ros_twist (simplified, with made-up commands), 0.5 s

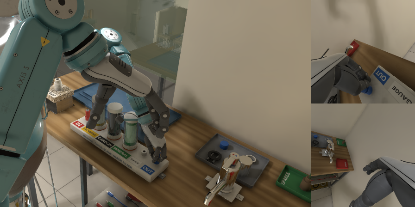R 417 -303 466, 0 0 -100, 100 -1 0, 96, tips 15 -12 123, 21 106 124, 4 106 125. L 520 48 61, 9 -1 -100, -64 77 -7, 0, tips 15 -43 122, 23 -48 125, 7 -53 123. Base. Camera 425 -706 771, 8 84 -53, 99 -3 10

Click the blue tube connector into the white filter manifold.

right_twist: {linear: {x: 0.000, y: 0.000, z: 0.000}, angular: {x: 0.00, y: 0.00, z: 0.00}}
right_gripper: {position: 0.096}
right_thumb: {thumb_x: 0.000, thumb_y: 0.000, thumb_z: 0.000}
right_index: {index_x: 0.000, index_y: 0.000, index_z: 0.000}
right_middle: {middle_x: 0.000, middle_y: 0.000, middle_z: 0.000}
left_twist: {linear: {x: 0.001, y: -0.001, z: 0.021}, angular: {x: 0.00, y: 0.00, z: 0.00}}
left_gripper: {position: 0.000}
left_thumb: {thumb_x: -0.001, thumb_y: -0.005, thumb_z: -0.001}
left_index: {index_x: -0.001, index_y: 0.005, index_z: -0.001}
left_middle: {middle_x: -0.001, middle_y: 0.004, middle_z: -0.001}
cmd_vel: {linear: {x: 0.000, y: 0.000}, angular: {z: 0.000}}
